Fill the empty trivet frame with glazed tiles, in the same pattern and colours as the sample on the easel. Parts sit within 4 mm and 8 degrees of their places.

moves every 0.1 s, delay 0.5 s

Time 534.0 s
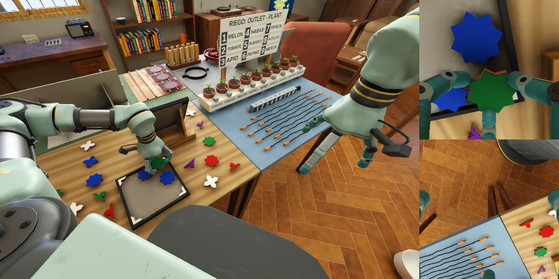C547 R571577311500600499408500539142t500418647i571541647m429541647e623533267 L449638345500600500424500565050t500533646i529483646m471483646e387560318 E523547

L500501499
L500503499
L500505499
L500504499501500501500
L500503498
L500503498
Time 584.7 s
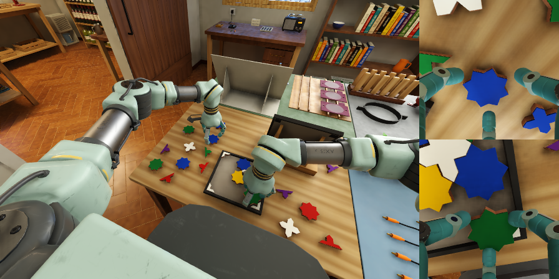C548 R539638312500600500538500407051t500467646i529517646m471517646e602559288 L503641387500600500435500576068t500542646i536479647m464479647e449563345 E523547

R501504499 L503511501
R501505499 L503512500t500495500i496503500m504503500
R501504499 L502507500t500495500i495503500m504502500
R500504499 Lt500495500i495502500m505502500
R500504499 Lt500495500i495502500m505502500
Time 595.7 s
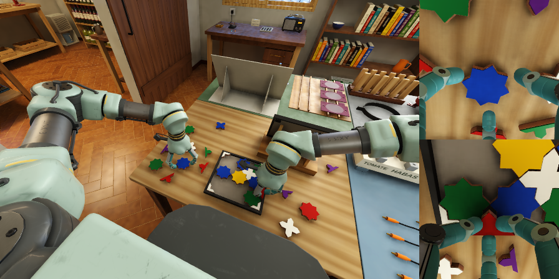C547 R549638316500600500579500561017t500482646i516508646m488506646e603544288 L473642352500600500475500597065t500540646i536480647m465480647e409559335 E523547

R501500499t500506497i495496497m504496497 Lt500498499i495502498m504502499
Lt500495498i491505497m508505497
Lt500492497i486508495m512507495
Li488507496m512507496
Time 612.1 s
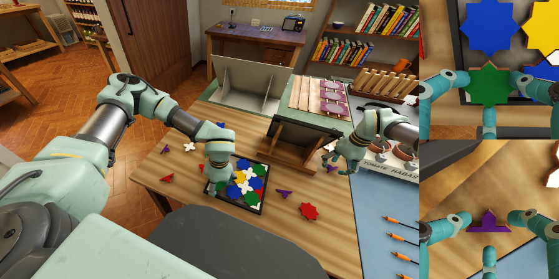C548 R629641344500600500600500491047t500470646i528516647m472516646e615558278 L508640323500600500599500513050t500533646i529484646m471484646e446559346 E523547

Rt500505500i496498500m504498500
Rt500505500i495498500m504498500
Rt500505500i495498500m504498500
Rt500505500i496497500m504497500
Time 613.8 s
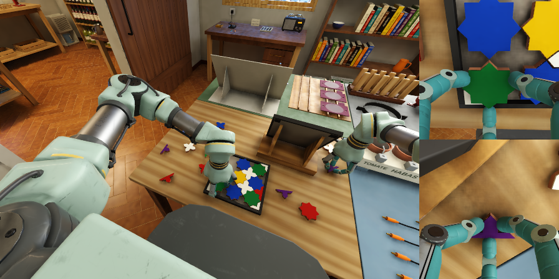C548 R629644344500600500600500491018t500484647i516510647m485509645e614560279 L508641323500600500599500513050t500533646i529484646m471484646e446559346 E523547

R486424463500495500500e524439465 L499497499t500505500i505497500m494496500
R475432456499492500500t500508497i491493496m507497497e522445460 L497493502500499500500t500505500i505497500
R462446453499488500500t500508496i490492495m508496496e517454462 L495489508
R448467454499484500500t500509496i489491494m509495496 L489486522500497500500
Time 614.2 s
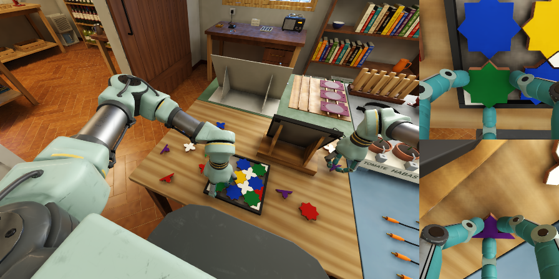C548 R630636342500600500600500491018t500484647i516510647m485509645e619551274 L508641322500600500599500513054t500535646i530483646m470483647e446559346 E523547

R438485459499481500500 L483485537500495500500
R430502467499480500500 L476487553500493500500
R426514475499479501500i488492494 L471490564500492500500
R425523484499479501500 L468495570500491500500
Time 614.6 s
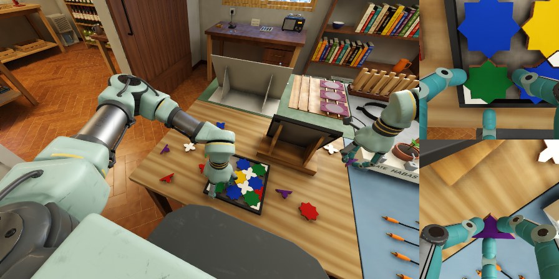C547 R625614332500600501600500497018t500485647i516510647m485509645e627533261 L508640323500600500599500513065t500540646i535480646m465480647e445558346 E523547

R426529492499479501500 L467497573501491500500
R428532501500480501500 L467498573501490500500
R429535508500481501500t500508496i490492495m507497497 L467498573501490500500
R431537516500482501500t500506497i492493496m505498498 L467498573501490500500
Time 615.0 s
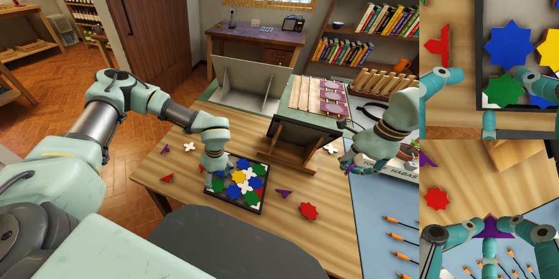C547 R606609319501600501599499517018t500485647i516510647m486509645e629528257 L503636335500600500598500518067t500541646i536479646m464479646e435554345 E523547

R434539523500483500500 L467498573501490500500
R441538527500485500500 L467500572501491500500
R450534529501487500500t500507497 L468502571501491500500
R463526524501491501500t500508497i490493495m506497497 L470506566501491500500
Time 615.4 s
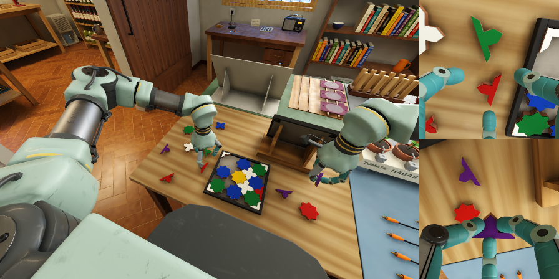C547 R583619317500600500592500539018t500485647i515510647m486509646e622533269 L493635359500600500596500528067t500541646i536479646m464479646e428553343 E523547

R475518518501494501500t500509496i489492494m507496496 L474510559501492500500
R487510509t500510496i488492494m508495496 L480513544501494501500
L487515529501496501500
L493511515
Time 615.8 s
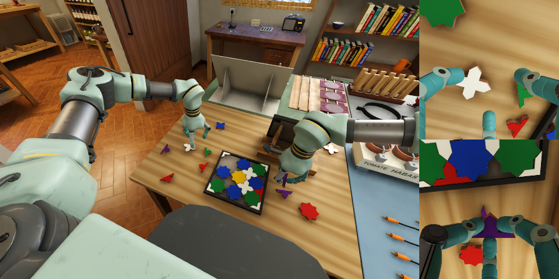C548 R562631325501600499583500555018t500484646i516510647m486509646e608542285 L483636382500600500592500539067t500541646i536479646m464479646e429554343 E523547

R500499499
hold
hold
hold
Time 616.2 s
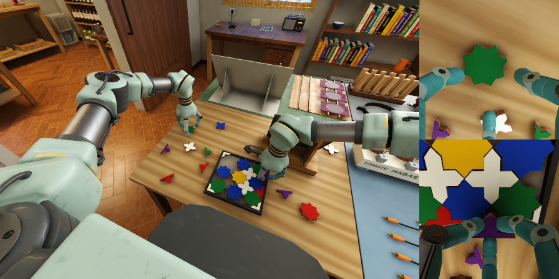C548 R554638331500600500579500561018t500485647i516510647m486509645e601546289 L475639401500600499589500546067t500541646i536479646m464479646e438559345 E523547

hold
hold
hold
R502499498 L501497497
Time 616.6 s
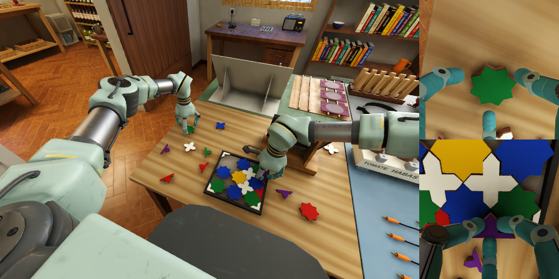C548 R554638331500600500579500561018t500485647i515510647m486509646e601546289 L474642404500600500588500547067t500541646i536479646m464479646e440561345 E523547

hold
Ri488491493m508496496
hold
R501499499
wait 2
R501500498500500501500 L501504498t500496500i496502500m504502500
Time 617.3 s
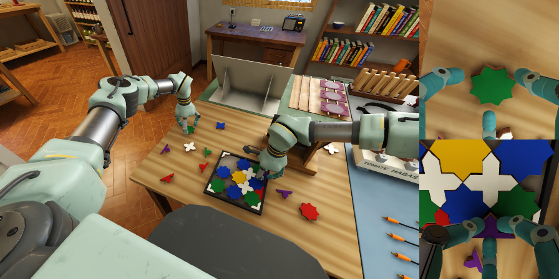C548 R554638331500600500579500561018t500485647i515510647m486509646e601546289 L474642404500600500588500547067t500541646i536479646m464479646e440560345 E523547

R500502498500500503500 L501509497
R500503498500500504500 L501510497i496502500m504502500
R500503499t499510495i489491494m508497497 L500506498t500496500i496502500m504502500
R501503499 Lt500496500i496502500m504502500
R501503499500500501500 Lt500496500i496502500m504503500
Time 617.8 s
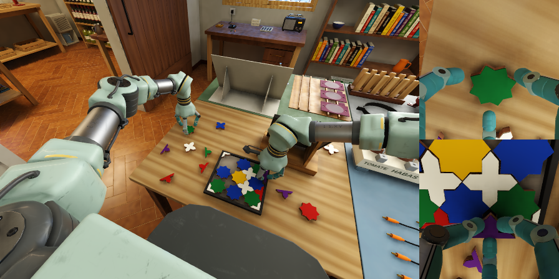C548 R554638331500600500579500561018t500485647i515510647m486509646e602547289 L474642404500600500588500547066t500541646i536480646m464480646e440561345 E523547

Lt500496500i496502500m504503500
R500501498 Lt500500501i499501500m501501500
L501498498500499500500t500497499i495503498m506503498
Lt500493498i491505497m510505497
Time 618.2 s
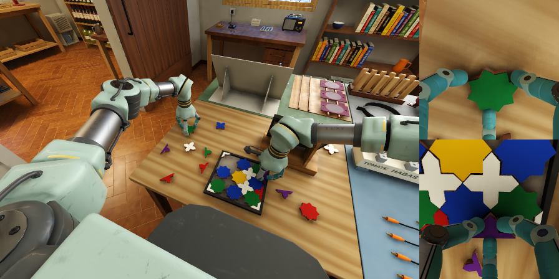C548 R554639331496600500579503561018t500485646i515510647m486510646e603548288 L474645404500600500588500547055t500536646i531482646m469482647e441563345 E523547

Lt500491497i489506496m512506496
hold
Rt500505498i494495497m504498498 L502493496
Rt500501500i499500500m501500500 L504484493
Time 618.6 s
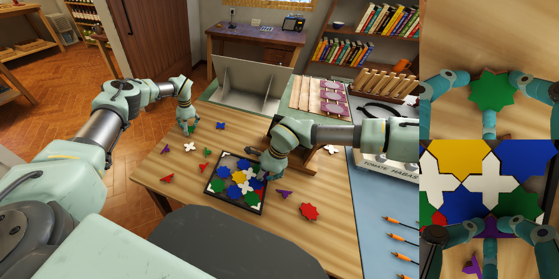C548 R554640331496600500579503561018t500485646i515510647m486510646e603549288 L474645404500600500588500548053t500535647i530483647m470483647e441563345 E523547

Rt500498500i501501500m499501500 L512476485500499500500m510506497
Rt500497500i502501500m497501500 L524472473500498500500
Rt500496500i503501500m497502500 L538475459500497500500
Rt500491499i507503499m493504500 L549481447500496500500
R502496498501500499500t500492500i505502500m494502501 L556488440500495500500
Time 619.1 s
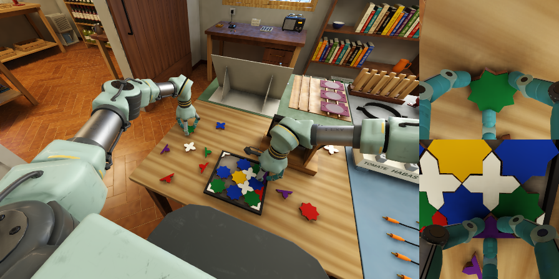C548 R554640331496600500579504561018t500485647i516510647m486510646e603549288 L474645404500600500588500548051t500533646i529484646m471483646e441562345 E523547

R504491496501501499500 L560493436500494500500
R509487492500504498500t500497500m498500500 L561496435500494500500
R516485486500508498500i501500500m499500500 L561498435499494500500
R524487479500512498500 L558501438499495500500
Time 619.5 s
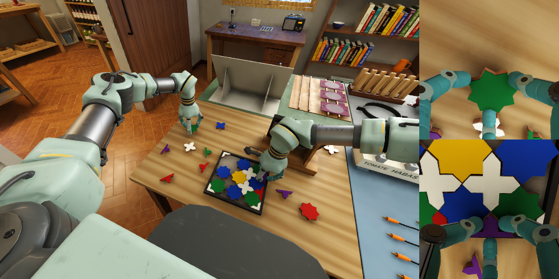C548 R554640331496600500579503561025t500481647i518512647m483511646e603549288 L482637395500600500587500550051t500533646i529484646m471483646e437555345 E523547

R532491474500515499500 L554503442499495500500
R535498471500517499500 L544505452500496499500
R534505472500516499500 L533506464500497499500
R528512476499514499500 L520505478
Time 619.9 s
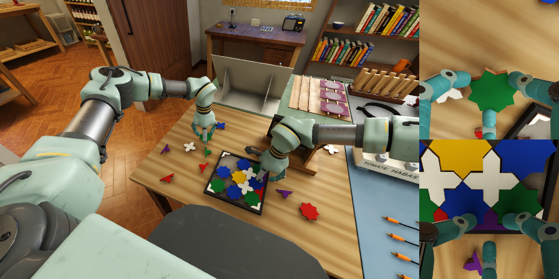C548 R556638330497600500580502559036t500474647i522514647m478513647e605546287 L501635376500600501583500555050t500533646i529484646m471483646e442554346 E523547

R520516482499510499500 L509503488
R512514489500506499500
R506509494500503499500
hold
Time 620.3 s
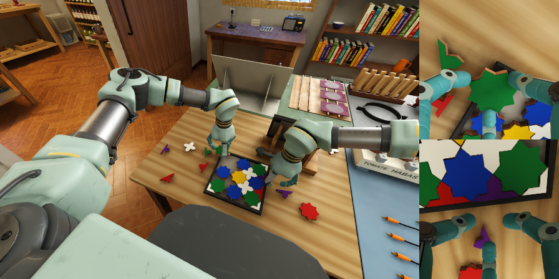C548 R565636322499600501589501545037t500473646i523514647m478513647e614544279 L517637358500600500580500560050t500533646i529484646m471483646e452556346 E523547

hold
L500498499
hold
hold
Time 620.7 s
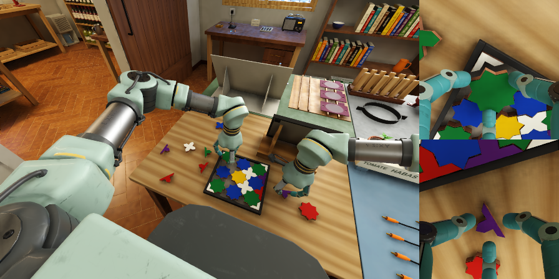C548 R572641317500600500594500535037t500473646i523514647m478513647e618547276 L521638354500600500580500560050t500533646i529484646m471483646e454557346 E523547

hold
R499498499 L499499500
R498498499
hold
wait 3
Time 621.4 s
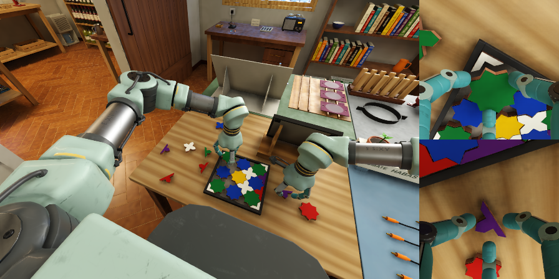C548 R572641317500600500594500535037t500473646i523514647m478513647e618548276 L521638354500600500580500560050t500533646i529484646m471483646e454557346 E523547

R500505499t500504500i495497500m504497500 L499501499
R500510499 L499504499
R500511499t500504500i495497500m504497500 L499505499
R499507499t500504500i495497499m505498500 L500505499
Rt500504500i495497499m505498500 L500504499
Rt500504500i495497500m505498500 L500503499
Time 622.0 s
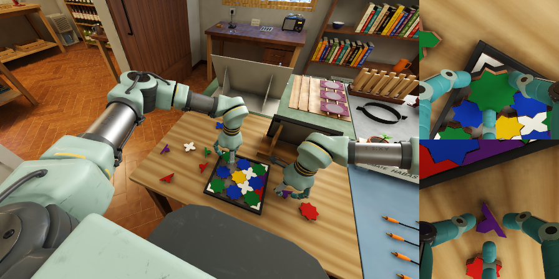C548 R572641317500600500594500535037t500473646i523514647m478513647e618548276 L521638355500600500580500560050t500533646i529484646m471483646e454557346 E523547

Rt500504500i496497500m505497500
Rt500501500i500499500m501499499 L499500499
Rt500503498i496497497m505496497
Rt500506497i491495495m509494495
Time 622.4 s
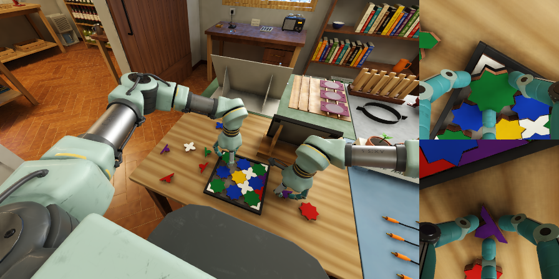C548 R572644317500600500594500535025t500479646i517510647m483510647e617550276 L521640355500600500580500560050t500533646i529484646m471483646e454559346 E523547

Rt500508496i489494494m511493494
hold
Lt500496499i495502499m505503499
Lt500499500i499500500m501500500
